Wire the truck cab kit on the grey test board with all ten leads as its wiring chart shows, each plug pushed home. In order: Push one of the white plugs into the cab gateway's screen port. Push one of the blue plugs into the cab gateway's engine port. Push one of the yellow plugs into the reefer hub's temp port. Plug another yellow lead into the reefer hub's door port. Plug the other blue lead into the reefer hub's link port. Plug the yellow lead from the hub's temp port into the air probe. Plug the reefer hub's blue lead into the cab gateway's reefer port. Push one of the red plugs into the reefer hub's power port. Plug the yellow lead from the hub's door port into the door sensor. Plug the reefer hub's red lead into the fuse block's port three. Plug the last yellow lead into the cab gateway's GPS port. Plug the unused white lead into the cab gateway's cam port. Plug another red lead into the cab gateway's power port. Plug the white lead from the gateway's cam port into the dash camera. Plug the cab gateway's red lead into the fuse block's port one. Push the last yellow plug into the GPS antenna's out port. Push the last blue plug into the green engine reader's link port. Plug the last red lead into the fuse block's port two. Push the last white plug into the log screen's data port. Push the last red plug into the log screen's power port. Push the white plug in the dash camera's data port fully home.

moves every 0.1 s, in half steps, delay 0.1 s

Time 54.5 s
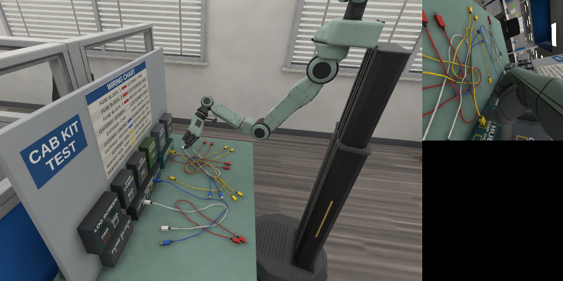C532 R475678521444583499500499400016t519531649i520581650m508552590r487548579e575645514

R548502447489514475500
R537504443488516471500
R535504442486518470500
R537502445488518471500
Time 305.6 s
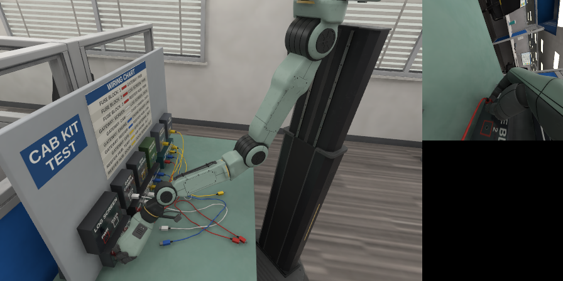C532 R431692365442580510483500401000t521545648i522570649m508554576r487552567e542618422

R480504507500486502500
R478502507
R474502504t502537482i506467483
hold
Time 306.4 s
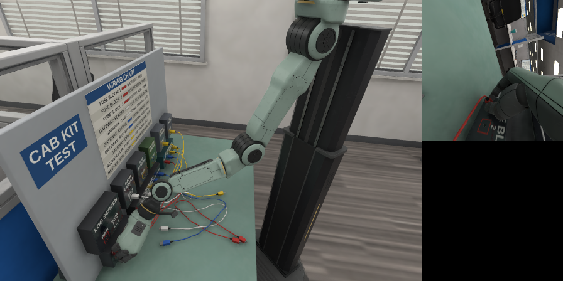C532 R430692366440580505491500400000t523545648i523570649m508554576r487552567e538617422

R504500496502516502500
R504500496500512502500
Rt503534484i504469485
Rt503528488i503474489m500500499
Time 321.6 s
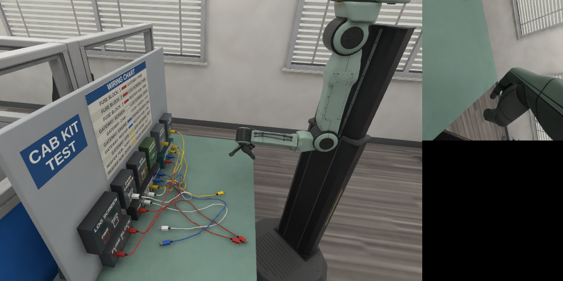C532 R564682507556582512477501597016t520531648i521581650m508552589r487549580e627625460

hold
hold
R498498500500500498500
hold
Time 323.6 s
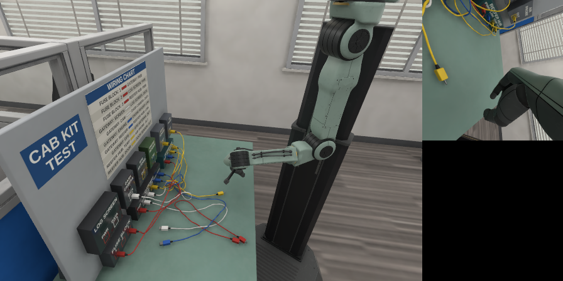C532 R541682466549582531446500584016t520531648i521581650m508552589r487549580e617625445

R501500503 B510500525
B505500513
B504500500
B512500486
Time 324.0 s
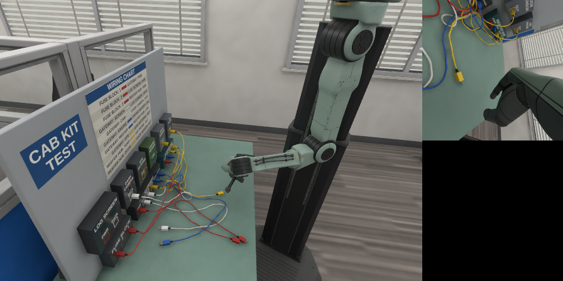C532 R539682458547582534441500581016t520531648i521581650m508552589r487549580e615625442

R499500502 B525500471
B537499459
B545498450
B548498446
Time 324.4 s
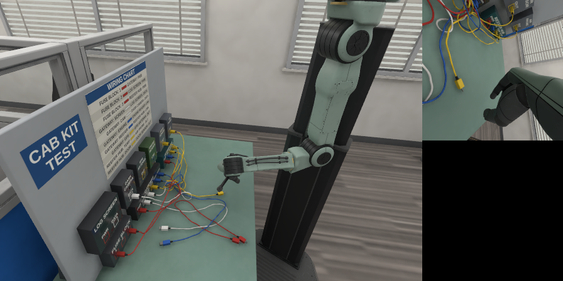C532 R533682456550582529449500586016t520531648i521581650m508552589r487549580e609625433

R499500502 B548498447
B544498451
B536499460
B526499473
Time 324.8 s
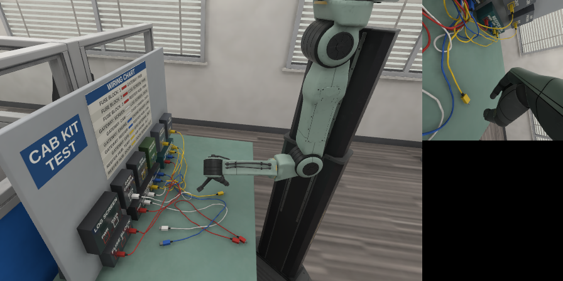C532 R521682452554582521463500593016t520531648i521581650m508552589r487549580e593625418

B513500486
R504498501
R505498503
hold
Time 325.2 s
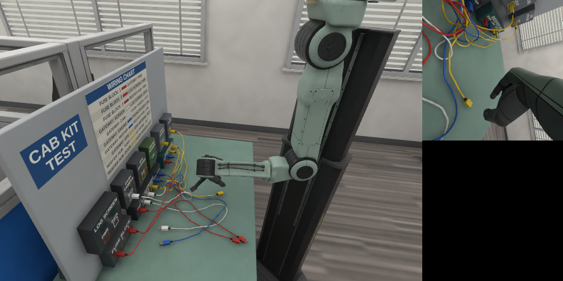C532 R519682451555582519467500594016t520531648i521581650m508552589r487549580e587625413

hold
hold
hold
hold
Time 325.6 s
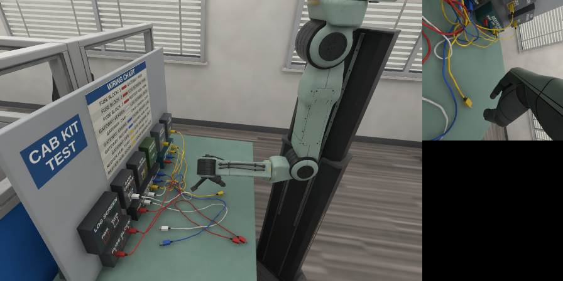C532 R519682451554582519467500594016t520531648i521581650m508552589r487549580e587625413

hold
hold
hold
E489500
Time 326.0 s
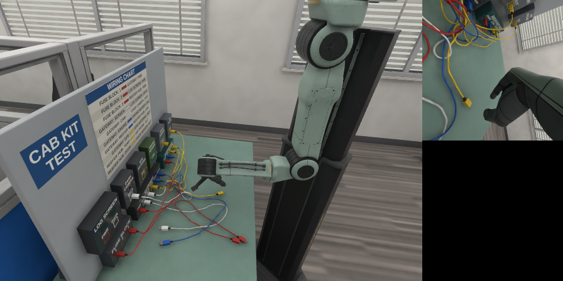C532 R519682452554582519467500594016t520531648i521581650m508552589r487549580e587625413

E464500
E439500
E427500
E438500
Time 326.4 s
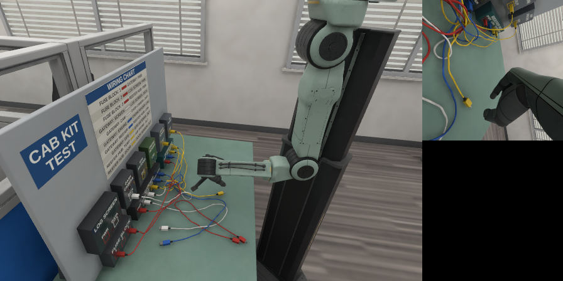C532 R519682452554582519467500594016t520531648i521581650m508552589r487549580e587625413

hold
hold
hold
hold
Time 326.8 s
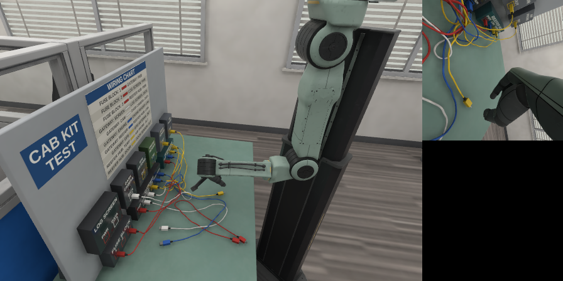C532 R519682452554582519467500594016t520531648i521581650m508552589r487549580e587625413

hold
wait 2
R498528496
R497556494500498500500
R498562496
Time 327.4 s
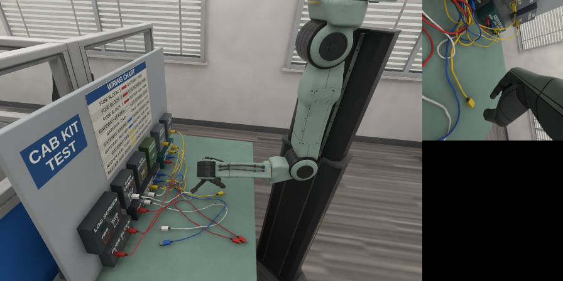C532 R519684451554582519467500594016t520531648i521581650m508552589r487549580e586625413

R498554496
R500542498
R500534500
R500526500
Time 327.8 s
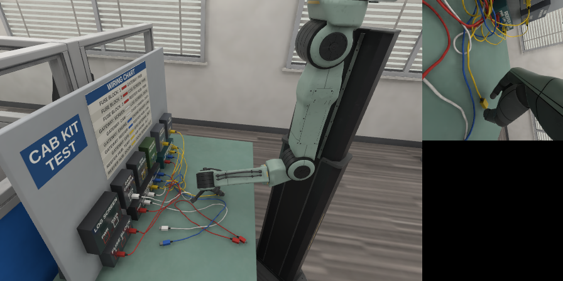C532 R518697451555581520466500594016t520531648i521581650m508552589r487549580e584625414

R500518500
R500510500
hold
hold
Rt500503500i500497500
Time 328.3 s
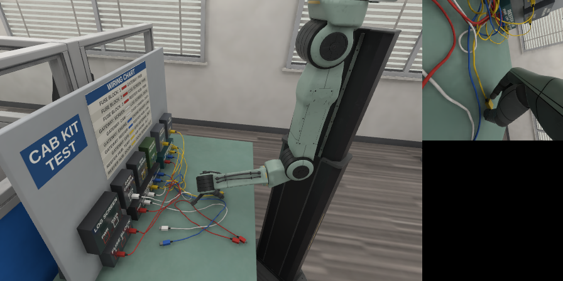C532 R518700451554582520466500594016t519531648i520581650m508552589r487549580e583625414

Rt500505500i501495500
hold
Rt500504500i501494500
R502504498t500503500i501493499
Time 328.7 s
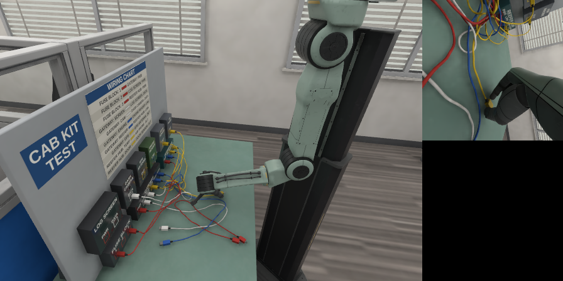C532 R518700451554582520466499594011t520536648i520579651m508552589r487549580e583625414

Rt500503500i501492499
Rt500503500i501491499
Rt500504500
Ri501492499
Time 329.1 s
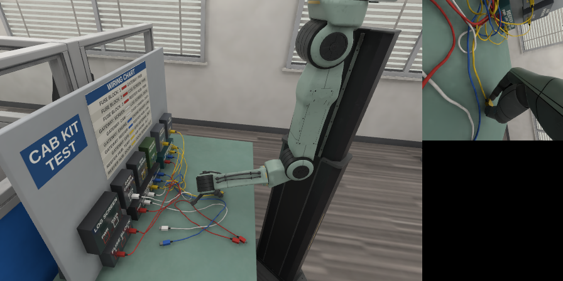C532 R518700451554582520466499594006t520539648i520576651m508552589r487549580e583625414

Rt500504500i502491499
Rt500504500i502491499
Rt500500499i501494499
Rt501513495i503481493m500500498r500500498
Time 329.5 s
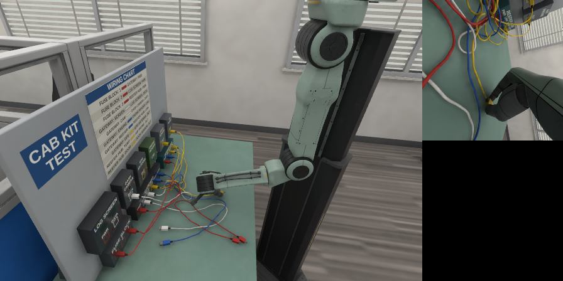C532 R518700451554582520466499594002t520542649i521574652m508552589r487549580e583625414

Rt503527489i506467486m500500496r500500496
Rt504537483i508460479
Ri508461480m500500496r500500496
Rt505535484m500500496r500500497
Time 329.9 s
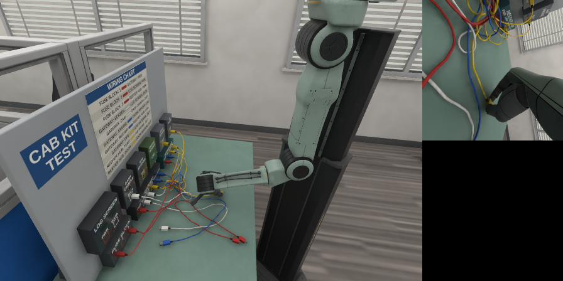C532 R518700451554582520466499594000t519544648i521571651m508553586r487549576e583625414

Rm500500496r500500497
Rt506535484m500500496r500500497
hold
Rm500500496r500501497
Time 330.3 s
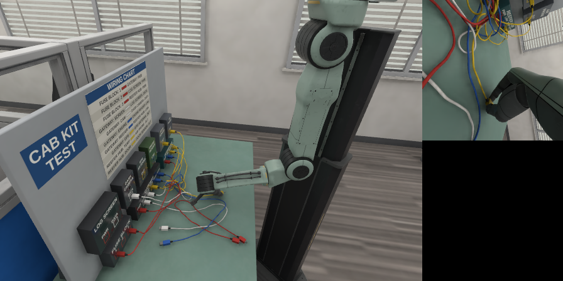C532 R518700451554582520466499594000t519544648i521571651m508553581r487549572e583625414

R504494498
R504476498m500501497r500501497
R496456499498494500500t506533485i507464482m500501498
R488446498496486501500t505526489i505471487m500501497r500501497
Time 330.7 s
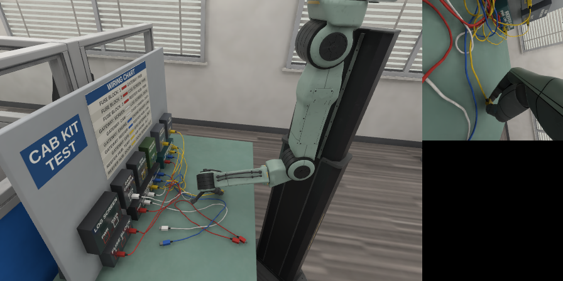C532 R518698451554582520466500594000t519544648i521571651m508553577r487550570e584625414

R479446495496476499500t504519493i504478491m500501497
R473452493496470499500t504521492i503475490m500501499r500502499
R469458494496466499500t505525490i502471487
R469460494498464498500t506529488i505468486m500500501
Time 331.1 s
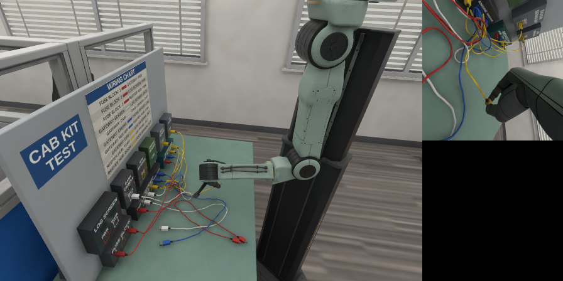C532 R514686450550582526451503587001t519543648i523571651m508555574r487551567e588625414

R471460492498464498500t506533486i506465483
R471460492496464499500t507536483i506462480
R471464494496466499500i508462481
R471466494496466499500
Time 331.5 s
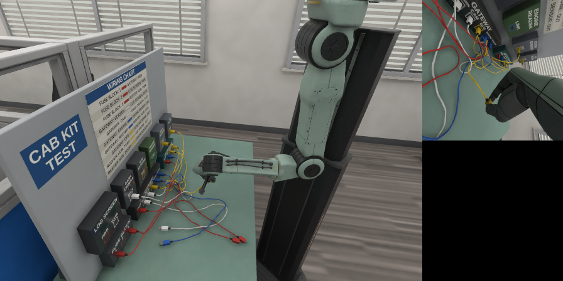C532 R506677448543583537428506570001t519543648i521571651m508555575r487552567e592624414

R471470494496464499500
R471474494496464499500
R471478492496466499500
R471480492496466499500
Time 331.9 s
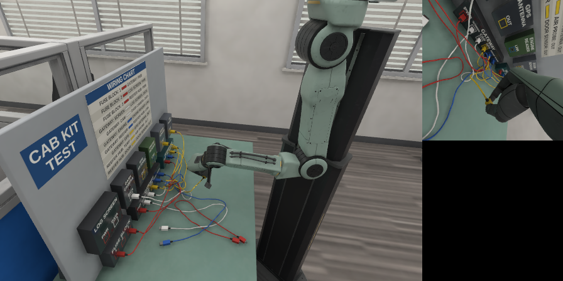C532 R498670447531583546411509544000t520543648i521571651m508555575r487552567e595624414

R473482491496464499500
R475486491496464501500
R477488491496464501500
R479490491496464501500
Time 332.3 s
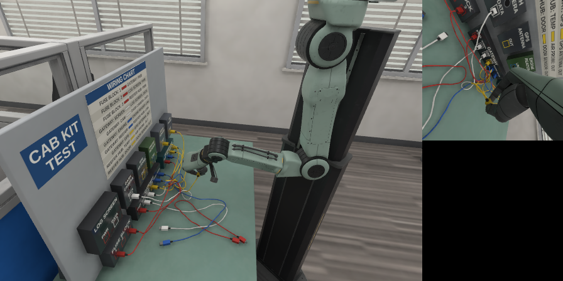C532 R492666445519584551402511518000t520543648i521571651m508555575r487552567e596623413

R479490491496466501500
R481490490496466502500
R480492488496464502500
R482492488498464502500
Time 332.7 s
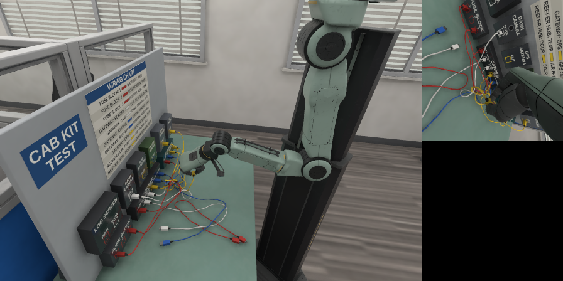C532 R487664443504585552401511491000t520543648i521571651m508555575r487552567e597623411

R485492490498464502500
R485492490498464502500
R485494490498464502500
R485494490499466504500
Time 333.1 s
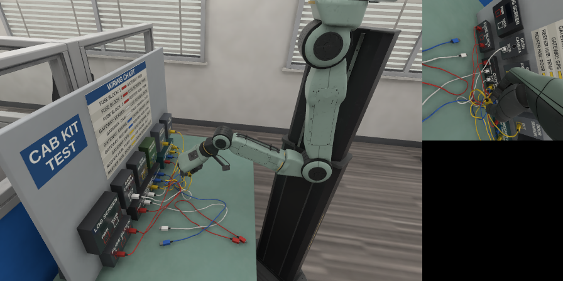C532 R482662440489586550408509463000t520543648i521571651m508555575r487552567e598623409

R485492490499466504500
R484492488498464502500
R484494488498464502500
R485496490499464504500
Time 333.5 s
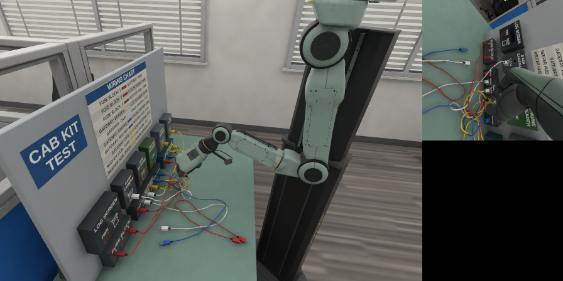C532 R478660438473586544421507439000t520543648i521571651m508555575r487552567e595623407

R485496490499464504500
R483496490499464504500
R483496490498466502500
R485496490498466502500
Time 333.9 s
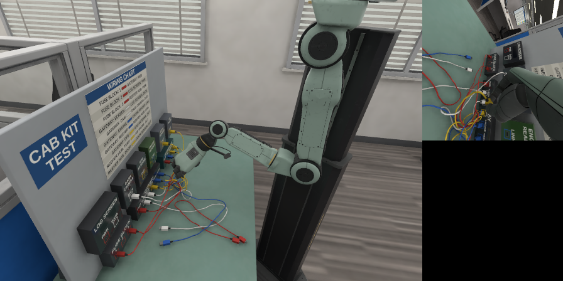C532 R474660435459585535440504420000t520543648i521571651m508555575r487552567e589624408

R485498492499464504500
R485498492497464504500
R487496492497466504500
R487496494499466504500
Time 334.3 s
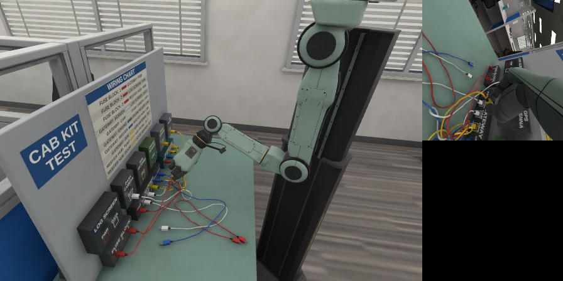C532 R470659432449583521464501407000t520543648i521571651m508555575r487552567e581625411

R473498497498470502500
R452502500498476502500
R440506504500486502500
R437506508500494500500
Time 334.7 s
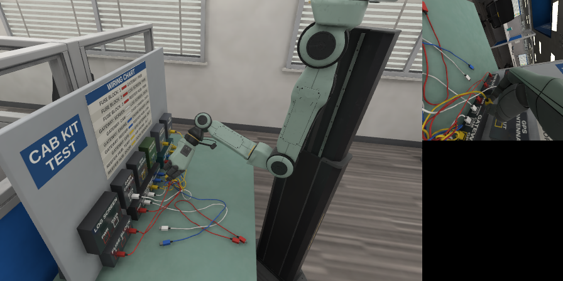C532 R462659431443582509485500401000t520543648i521571651m508555575r487552567e571625416

R447506509
R458506505t508536483
R474506503
hold
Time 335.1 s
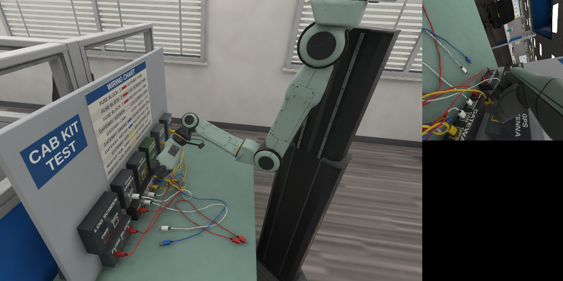C532 R450660433443582508486500401000t520543648i521571651m508555575r487552567e560624422

R500500500t507533485i507465483
Rt505527490i505472488m500500499r499500499
Rt504519493i504479492
Rt503516495i502481494
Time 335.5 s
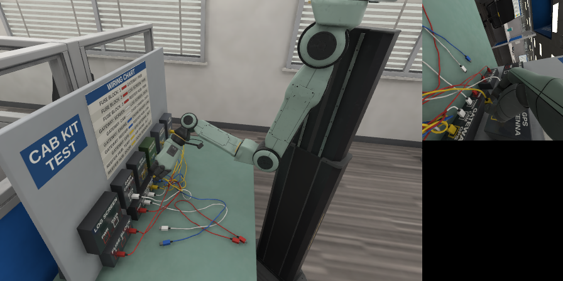C532 R450661433443582508486500401001t522543648i523571651m508555575r486552566e559623422

Ri501481493
Rm500500501r500500501
hold
hold
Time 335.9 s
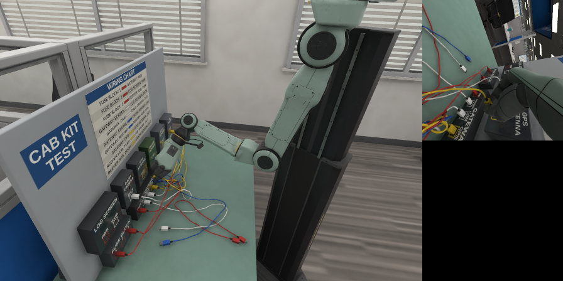C532 R450661433443582508486500401002t523542648i521571651m508554574r486552566e559623422

hold
Rt501518494i503482494
hold
hold
hold
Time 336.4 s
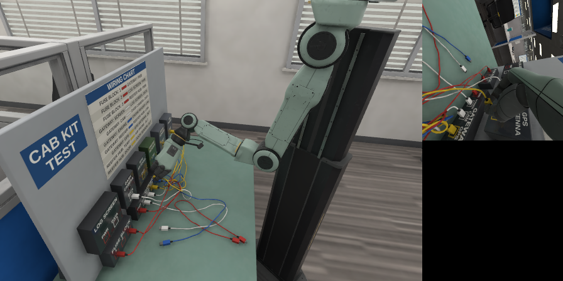C532 R450661433443582508486500401002t522542648i521571651m508555575r486552567e559623422

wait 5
R498498500
R490498501500498500500
R484498500500496502500
R482496500500494502500
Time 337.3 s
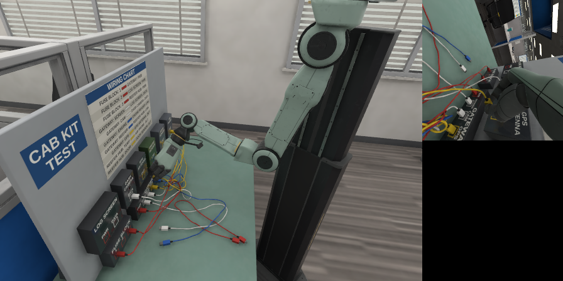C532 R449660433443582508487500401002t522542648i521571651m508555575r486552567e558623422

R486496502
R492498501500498500500
hold
Rt500518494
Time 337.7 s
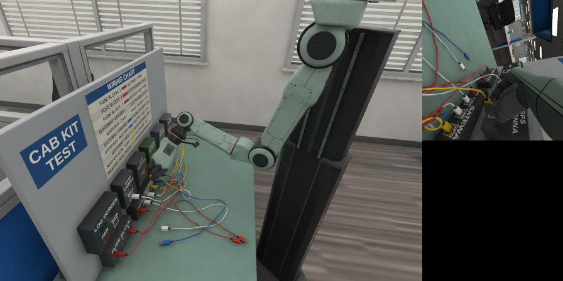C532 R446660433442581506490500401002t522542648i521571651m508555575r486552567e555622424

hold
hold
hold
hold
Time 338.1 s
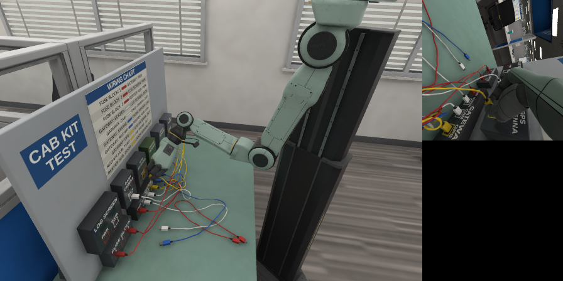C532 R446660433442581506490500401001t520542648i521571651m508555575r486552567e555622424

R500500500
hold
hold
hold
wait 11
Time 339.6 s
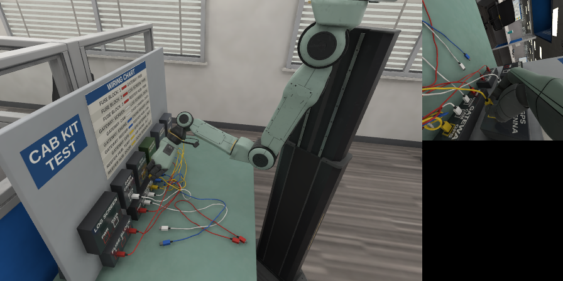C532 R446660433442581506490500401001t520542648i521571651m508555575r486552567e555622424

R496500501500504500500
R490502501500506498500
R490502501500504498500
R490500501
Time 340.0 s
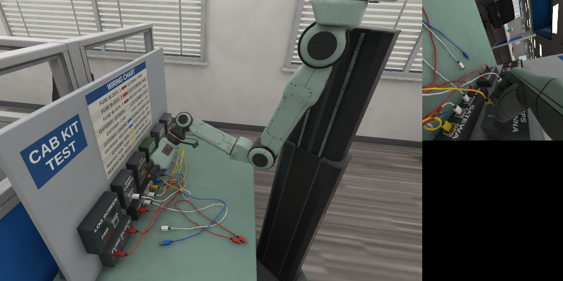C532 R445660433443582508487500401001t520542648i521571651m508555575r486552567e554622424

R490500501
R490498501
R490498503
R490500501
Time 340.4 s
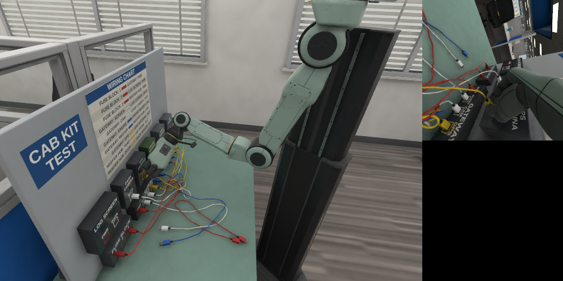C532 R442660434443582508487500401001t520542648i521571651m508555575r486552567e552622425

R492500501t503519493i504479492
Rt503523491i504475490
Rt503527489i505472488
Rt503530487i506469486
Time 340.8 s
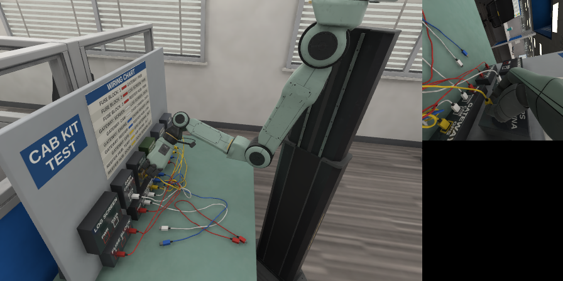C532 R442660434443582508487500401001t521543648i521571651m508555575r486552567e551621425

Rt504533485i507465483
Rt505536483i508462481
hold
hold
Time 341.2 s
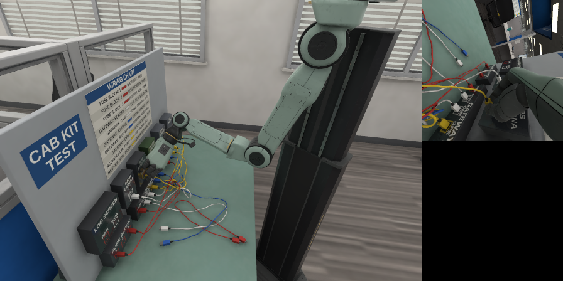C532 R442660434443582508487500401000t521543648i521571651m508555575r486552567e551621425

hold
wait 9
R492500503500494500500
R489500505500486500500
R487502508500484500500
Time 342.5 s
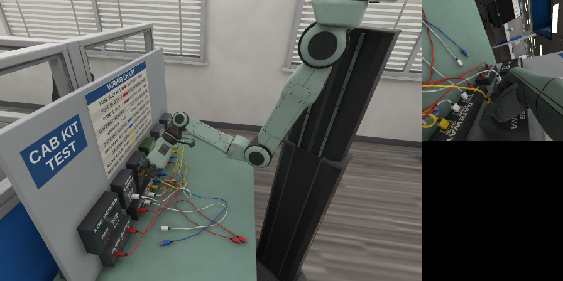C532 R441660434443582507489500401000t521543648i521571651m508555575r486552567e550621426

R485502506500486500500
R482504504500492500500t503535484
R478504505
R478504505
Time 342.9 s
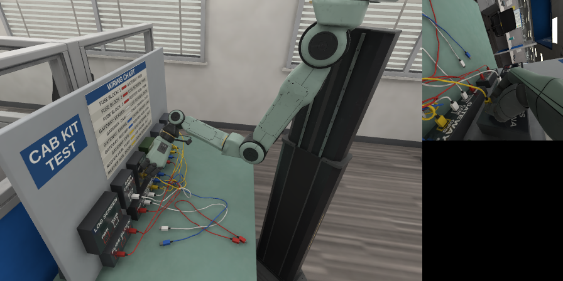C532 R440660435443582501498500400000t523544648i521571651m508555575r486552567e545619428

R478504505
hold
hold
R492502501500510502500
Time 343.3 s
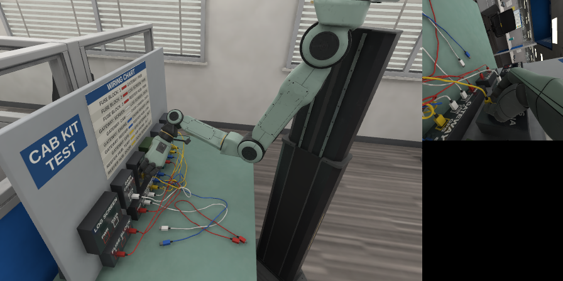C532 R439660435443582500499500400000t523544648i521571651m508555575r486552567e544619429

R504500498500516502500
R504500498500512502500
hold
Rt503532486i507465483
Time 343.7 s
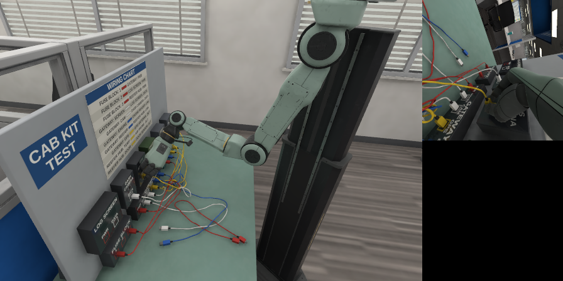C532 R439660434443582505491500400000t522543648i521571651m508555575r486552567e548620427

Rt502526489i505470487
Rt502525490i505471488
Rt502519493i503478491r500500499
Ri501476490
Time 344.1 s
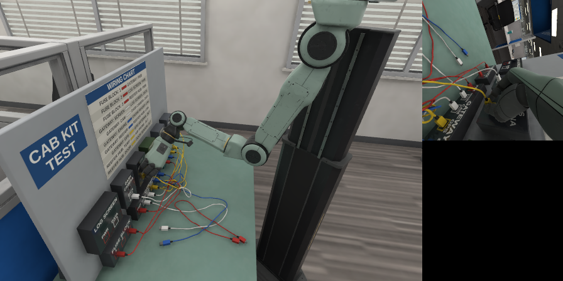C532 R439660434443582505491500400001t522543648i524571651m508555575r486552567e548620427

Rt502523491i502472488r501500500
Rt502517494i503479492
Rt502512496i501485495
Rt499504499i496494498r499500500
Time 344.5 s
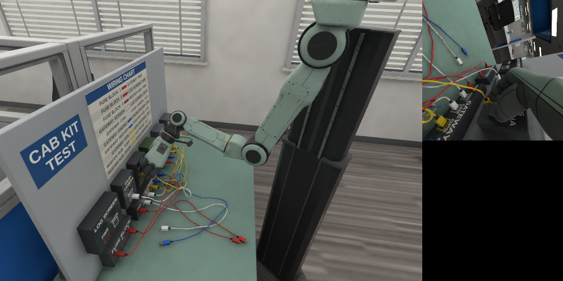C532 R439660435442582505490500400001t522543648i527571651m508555575r486552567e548620427

Rt499500500i499500500
Rt500499500i499500500
Ri499501500
Rt500499500
